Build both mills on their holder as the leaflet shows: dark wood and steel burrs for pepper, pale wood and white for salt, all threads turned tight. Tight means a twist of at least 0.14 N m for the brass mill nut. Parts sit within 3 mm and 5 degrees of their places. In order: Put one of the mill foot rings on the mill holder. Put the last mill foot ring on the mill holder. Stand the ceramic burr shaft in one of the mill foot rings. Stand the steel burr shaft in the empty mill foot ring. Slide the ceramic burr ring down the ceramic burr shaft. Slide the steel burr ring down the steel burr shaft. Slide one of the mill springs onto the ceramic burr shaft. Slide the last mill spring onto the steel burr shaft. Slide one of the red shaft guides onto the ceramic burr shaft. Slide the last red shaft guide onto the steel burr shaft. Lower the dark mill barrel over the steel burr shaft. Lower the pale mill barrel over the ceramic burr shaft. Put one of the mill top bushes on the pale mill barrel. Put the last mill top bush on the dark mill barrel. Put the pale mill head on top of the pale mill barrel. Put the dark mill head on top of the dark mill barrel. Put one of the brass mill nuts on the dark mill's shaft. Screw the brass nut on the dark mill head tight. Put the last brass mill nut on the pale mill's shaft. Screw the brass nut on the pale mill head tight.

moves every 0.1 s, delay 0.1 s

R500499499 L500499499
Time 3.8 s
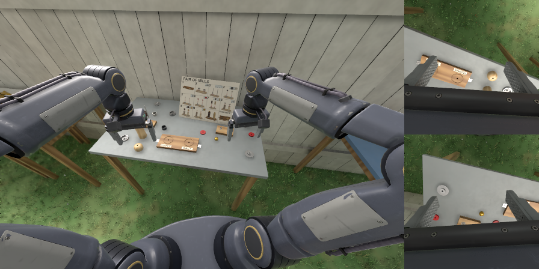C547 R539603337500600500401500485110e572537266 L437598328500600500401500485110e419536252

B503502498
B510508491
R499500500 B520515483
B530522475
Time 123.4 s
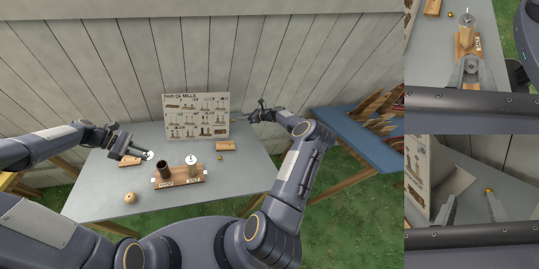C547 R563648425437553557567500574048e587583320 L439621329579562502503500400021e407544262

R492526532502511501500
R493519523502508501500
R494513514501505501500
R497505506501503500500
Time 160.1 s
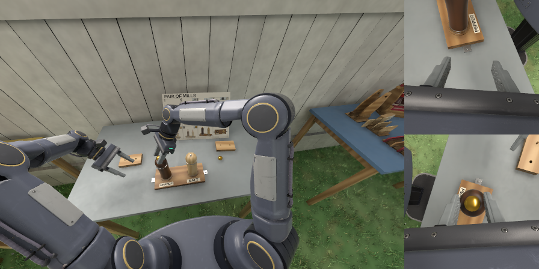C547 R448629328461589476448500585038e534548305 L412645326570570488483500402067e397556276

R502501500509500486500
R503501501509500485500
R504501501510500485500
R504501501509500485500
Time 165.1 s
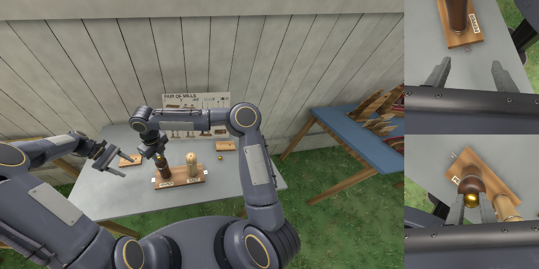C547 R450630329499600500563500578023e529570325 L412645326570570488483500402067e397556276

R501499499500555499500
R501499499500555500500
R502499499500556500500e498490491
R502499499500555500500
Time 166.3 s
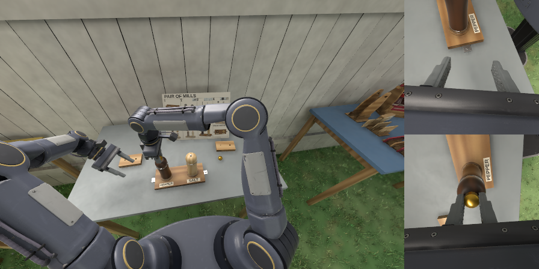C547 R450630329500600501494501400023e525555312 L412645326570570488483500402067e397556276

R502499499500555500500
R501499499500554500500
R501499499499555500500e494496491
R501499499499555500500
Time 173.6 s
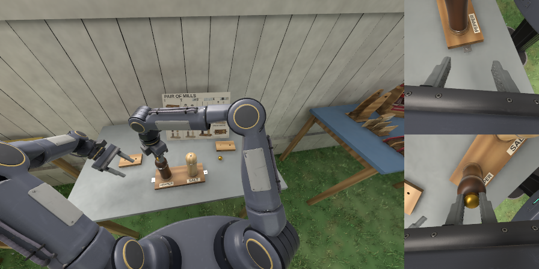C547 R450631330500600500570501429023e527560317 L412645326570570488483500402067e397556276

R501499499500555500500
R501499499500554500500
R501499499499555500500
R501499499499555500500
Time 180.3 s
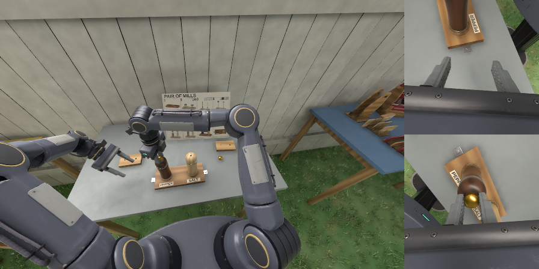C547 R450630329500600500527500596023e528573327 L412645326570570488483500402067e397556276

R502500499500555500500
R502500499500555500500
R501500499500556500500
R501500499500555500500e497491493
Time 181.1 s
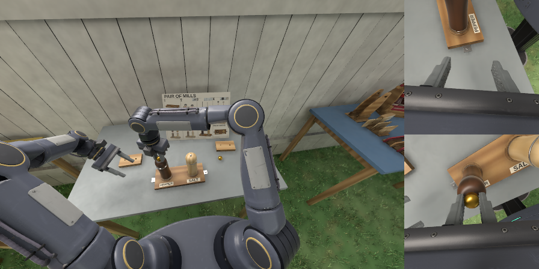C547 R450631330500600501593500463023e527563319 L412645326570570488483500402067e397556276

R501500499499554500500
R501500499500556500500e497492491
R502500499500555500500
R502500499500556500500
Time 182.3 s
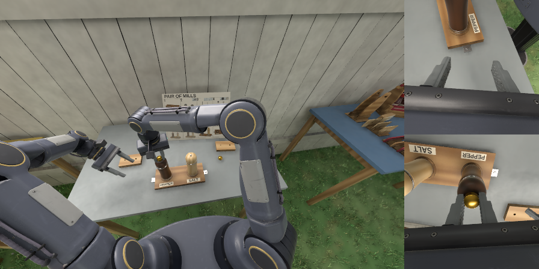C547 R450631330500600500403500475023e521550304 L412645326570570488483500402067e397556276

R501500499500554500500
R501500499500556501500
R501500499500555501500
R501500499500555500500
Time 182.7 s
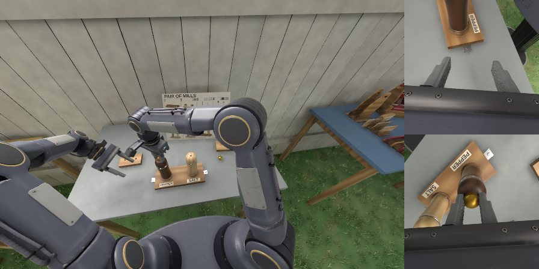C547 R450631330500600500416500555023e518548298 L412645326570570488483500402067e397556276

R501500499500555500500e493497490
R501500499500556500500
R502500500500556500500
R501499499500551500511
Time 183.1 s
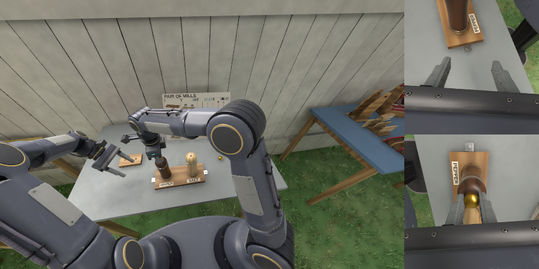C547 R450631330500600500485500599023e514546293 L412645326570570488483500402067e397556276

R501499499501531500500
R501499499501511500500
hold
R502500499500496500500
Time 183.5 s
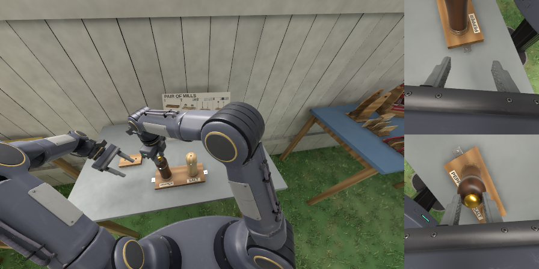C547 R450631330500600500524500597034e512545289 L412645326570570488483500402067e397556276

R502500499500476500500
R501499499500455500500
R501499500500447500500
R501499500500446500500
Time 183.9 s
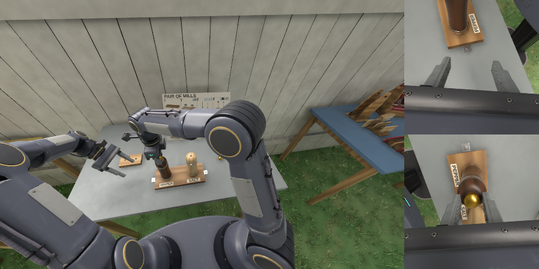C547 R450631330500600500479500598034e513546291 L412645326570570488483500402067e397556276

R501499499500445500500
R501499499500445500500e510506516
R501499499500445500500
R502500499500444500500
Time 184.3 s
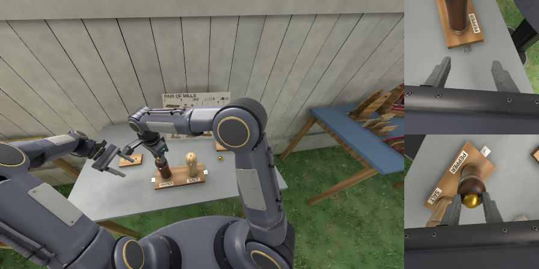C547 R450631330500600500413500549034e517547297 L412645326570570488483500402067e397556276

R501500499500446500500
R501500499500445500500
R501499499500445500500
R501499499500444500500
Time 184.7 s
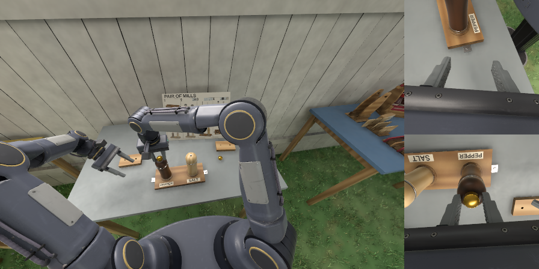C547 R450631330500600501405500469034e521550303 L412645326570570488483500402067e397556276

R501500499500445500500
R501500499500445500500e506510516
R501499499500445500500
R502499499500445500500
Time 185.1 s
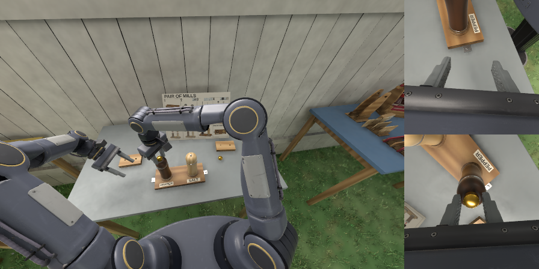C547 R450631330500600500460500409034e524553309 L412645326570570488483500402067e397556276

R501499499500444500500
R501500499500445500500
R501500499500445500500
R501500498500444500500e504513513
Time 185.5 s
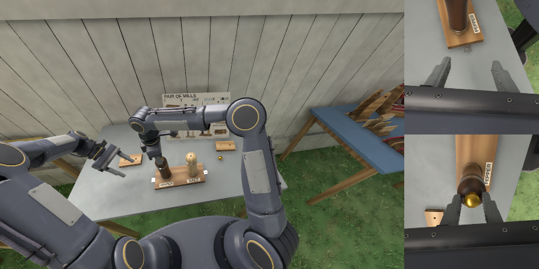C547 R450631330500600500540500408034e526557314 L412645326570570488483500402067e397556276

R501499499500444500500
R502499500501444500500
R501499499501445501500
R501500498500445500500
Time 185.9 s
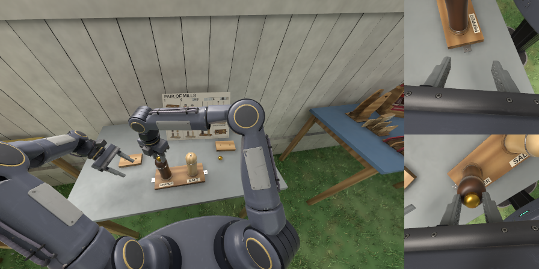C547 R450631330500600500595500469034e527562319 L412645326570570488483500402067e397556276

R501500499500445500500e501515512
R501499500500445500500
R501499499500445500500
R501499498500445500500
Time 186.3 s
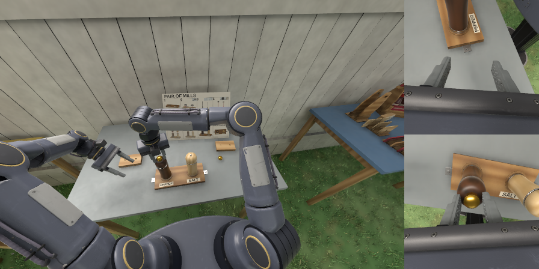C547 R450631330500600500586500550034e528567323 L412645326570570488483500402067e397556276

R501500499500445500500e501514510
R502500500500448500500
R502500499500467500500
R501499499
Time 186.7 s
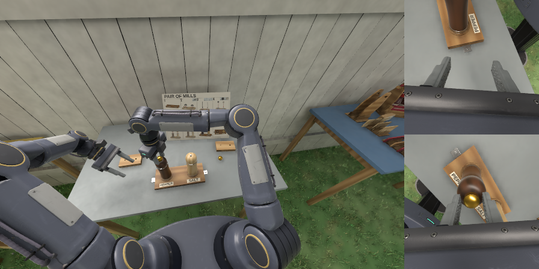C547 R450631329500600500527500596034e528573327 L412645326570570488483500402067e397556276

hold
R501499499500500501466
hold
hold
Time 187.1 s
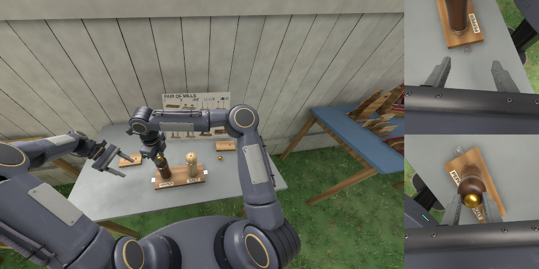C547 R450631329500600500523500597034e529573327 L412645326570570488483500402067e397556276

hold
hold
hold
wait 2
R501500499500524500500
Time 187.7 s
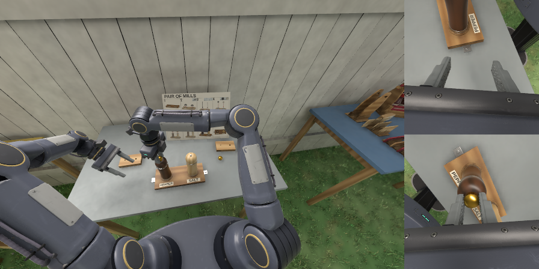C547 R450631329500600500523500597023e529573327 L412645326570570488483500402067e397556276

R501500499500547500500e498492494
R501500499500555500500
R501500499500555500500
R501500499500556500500
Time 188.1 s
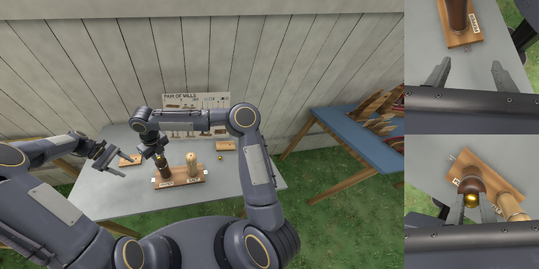C547 R450631330500600500571500571023e528570325 L412645326570570488483500402067e397556276

R502500499500556500500e498490493
R502500499500554500500
R501500499500555500500
R501500499500557500500
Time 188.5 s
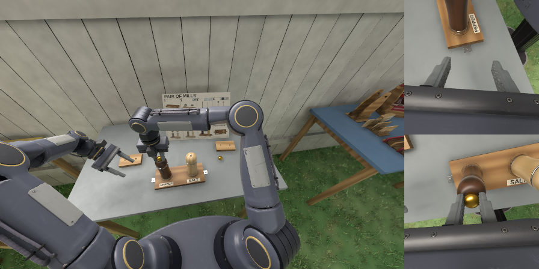C547 R450631330500600501600500496023e528564321 L412645326570570488483500402067e397556276

R501500499499554500500
R501500499499555500500e497492492
R501500499500556500500
R501500499500554500500
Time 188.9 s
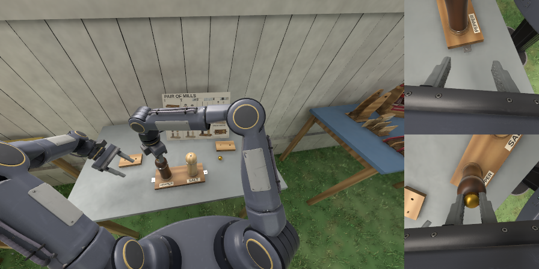C547 R450631330500600500562500422023e526559316 L412645326570570488483500402067e397556276

R501500499500555500500
R502500499500555500500
R501500499500555500500e496494490
R501500499500554500500
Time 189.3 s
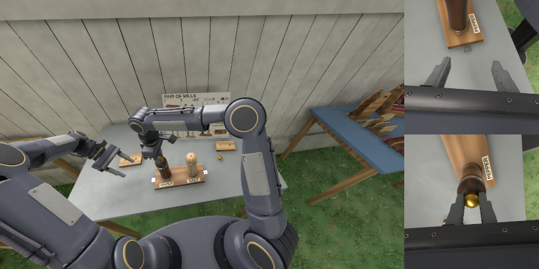C547 R450631330500600500484500401023e524555311 L412645326570570488483500402067e397556276

R501500499500556500500
R501500499500556501500
R501500499500556501500
R501500499500556500500
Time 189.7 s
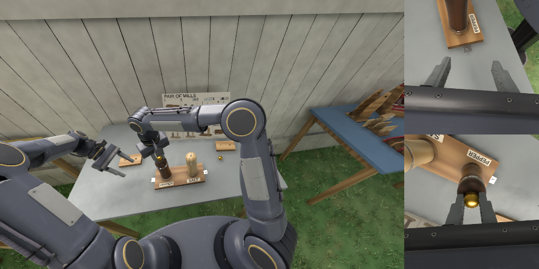C547 R450631330500600500416500445023e522551305 L412645326570570488483500402067e397556276

R501500499500555500500
R501500499500555501500e495495490
R501500499500555501500
R501500499500555500500
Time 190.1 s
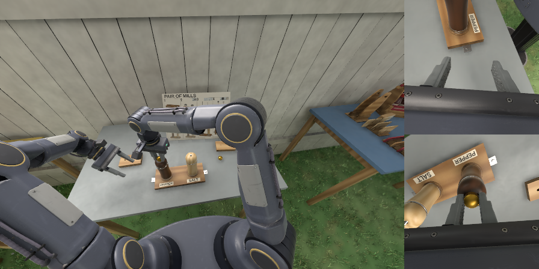C547 R450631330500600500404500526023e519549300 L412645326570570488483500402067e397556276

R501500499500555500500
R501500499500556500500
R501500499500556500500
R501500499501555500500
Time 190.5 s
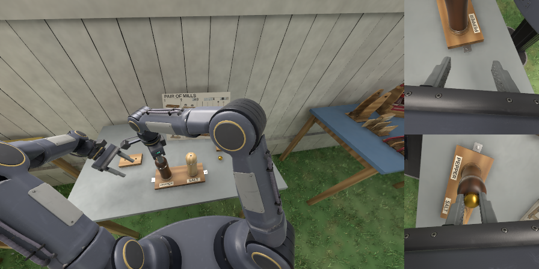C547 R450631330500600500455500589023e515547294 L412645326570570488483500402067e397556276

R501500499501551500511e493498490
R502500499500532500500
R502500500500511500500
hold
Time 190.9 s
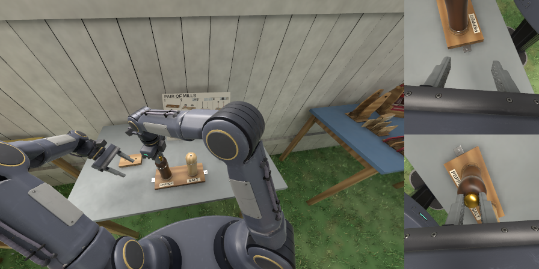C547 R450631330500600500521500598023e512546290 L412645326570570488483500402067e397556276

hold
hold
R501499499
hold
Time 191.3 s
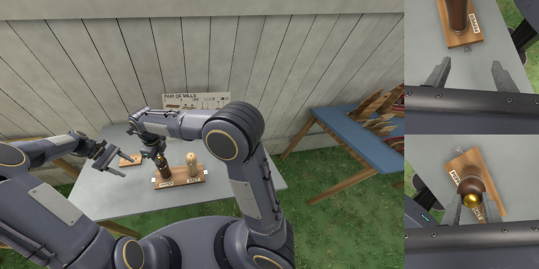C547 R450631330500600500523500597034e512546290 L412645326570570488483500402067e397556276

R501499499500496500500
R501499499500478500500
R501500499500459500500
R501499499500451501500
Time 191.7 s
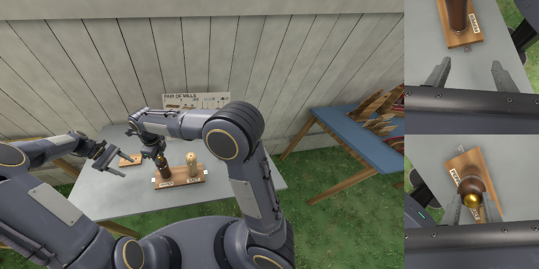C547 R450631329500600500500500600034e514546292 L412645326570570488483500402067e397556276

R502499499500449501500
R502499500500448500500
R501499500500448500500
R500500499500448500500
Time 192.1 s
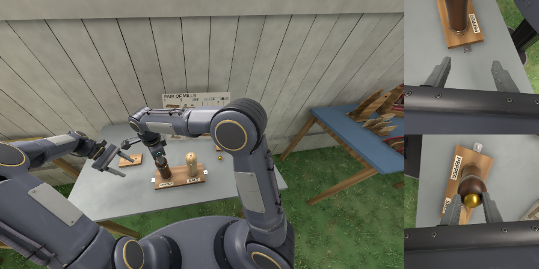C547 R450631330500600500430500572034e517547297 L412645326570570488483500402067e397556276

R501500499500451500500
R502499499500470500500
hold
hold
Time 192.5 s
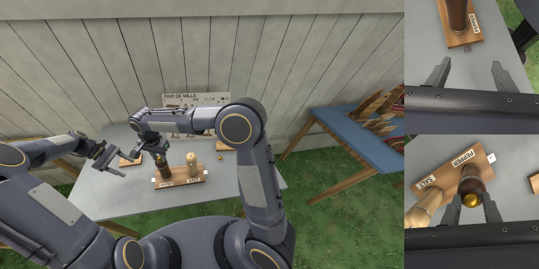C547 R450631330500600500403500524034e519548300 L412645326570570488483500402067e397556276

R500500499500500500466
hold
R501499499
hold
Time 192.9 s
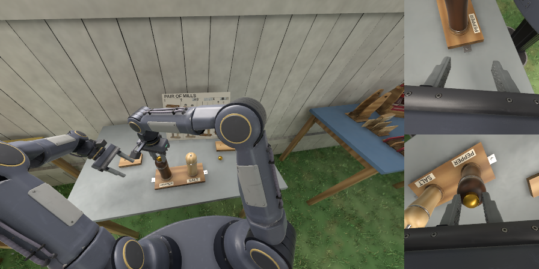C547 R450631330500600500403500523034e519549300 L412645326570570488483500402067e397556276

hold
hold
hold
hold
R501499499500510500500
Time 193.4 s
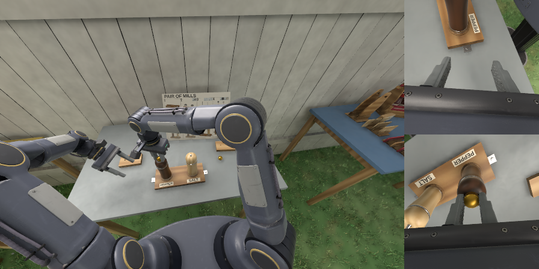C547 R450631330500600500403500523023e519549300 L412645326570570488483500402067e397556276

R501499499500519500500
R501499499500522500500
R501499499500523501500e499499498
R501499499500523501500
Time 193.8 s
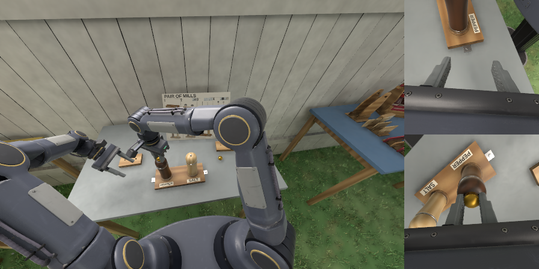C547 R450631330500600500410500543023e518548298 L412645326570570488483500402067e397556276

R501499499500521500500
R501499499500513500500
hold
hold
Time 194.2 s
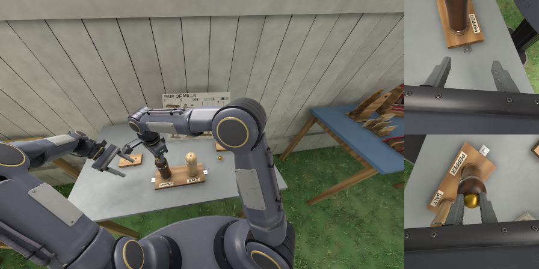C547 R450631329500600500424500565024e517547297 L412645326570570488483500402067e397556276

R502499499500502500514
hold
hold
hold
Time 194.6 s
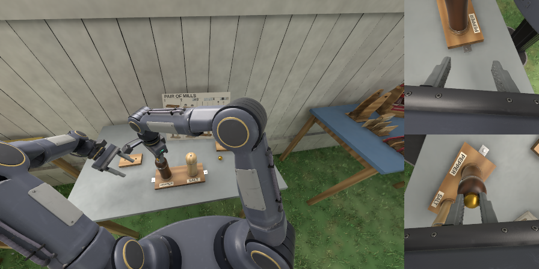C547 R450631329500600500425500566024e517547297 L412645326570570488483500402067e397556276

hold
hold
hold
R501496500
R501491500
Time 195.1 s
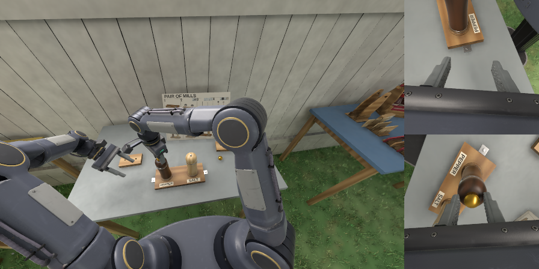C547 R450631329500600500426500567038e517547297 L412645326570570488483500402067e397556276

R502485500
R505480501501500500510
R515480504
R526483509
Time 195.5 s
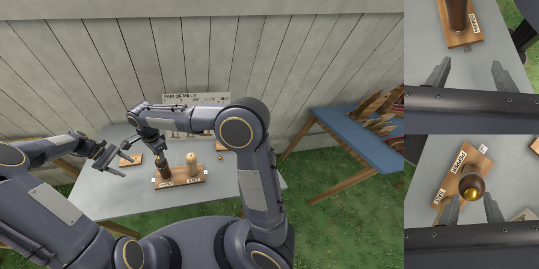C547 R451625330500600500426500567038e519546296 L412645326570570488483500402067e397556276

R537489514
R546494518
R549496519
R550497520500501500500
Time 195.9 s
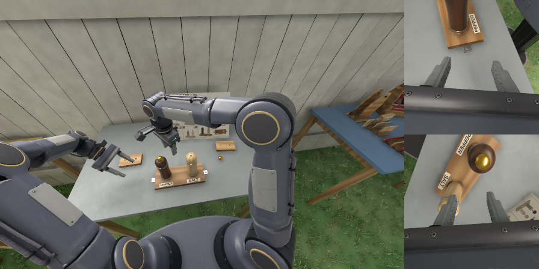C547 R466620336500600501426500567048e530542295 L412645326570570488483500402067e397556276

R549501519
R547506518
R545514518
R541523516
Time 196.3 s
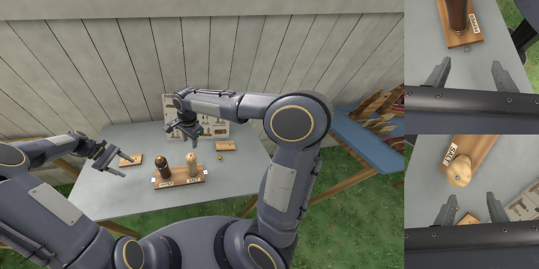C547 R486621345500600501427499568048e542540293 L412645326570570488483500402067e397556276

R538531515500501500500
R538536515
R538538514
R537538514e511511517
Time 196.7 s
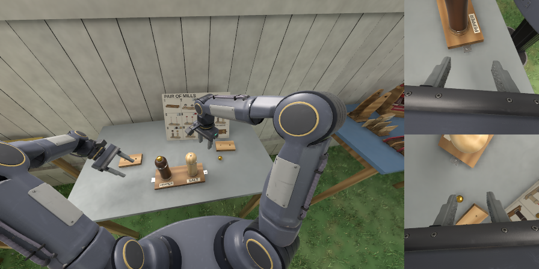C547 R503634352500600500427500568048e548542296 L412645326570570488483500402067e397556276

R536537514
R536537514
R534535513500501500500
R529530511
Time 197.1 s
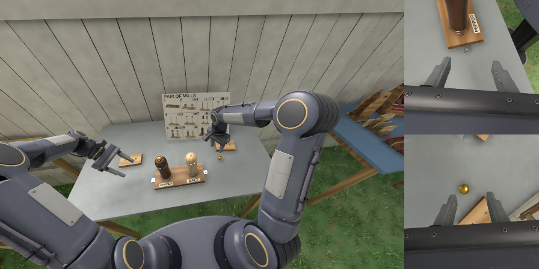C547 R519651359500600500427500568048e552547304 L412645326570570488483500402067e396556276

R522522508
R514513505
R506505502
hold
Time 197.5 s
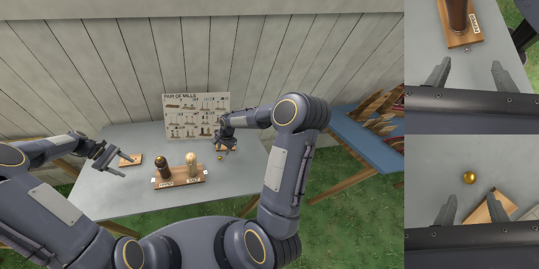C547 R528661362500600500428500569048e554551309 L412645325570570488483500402067e396556276

hold
R501499499
hold
R500502498
R498507496
R496513494
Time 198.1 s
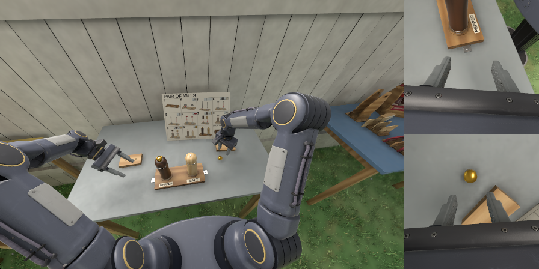C547 R529662363500600500428500569048e554551309 L412645326570570488483500402067e396556276

R494519492
R493520491
R494518492
R495513494
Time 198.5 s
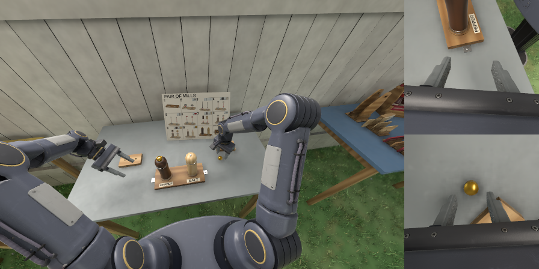C547 R526669360500600500428500569048e552554312 L412645326570570488483500402067e397556276

R497509496
R499505497
hold
hold
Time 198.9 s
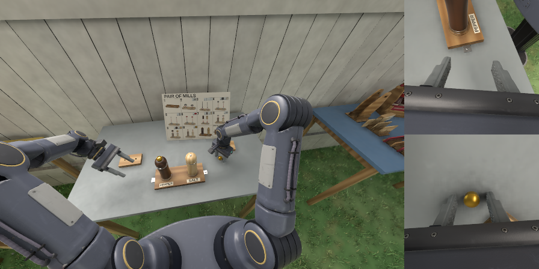C547 R525674358500600500428500569048e550555314 L412645325570570488483500402067e397556276

R501499499500500500460
R501499499500500500460
R500499499500500500460
R500499499500500500460
R500499500500500500471
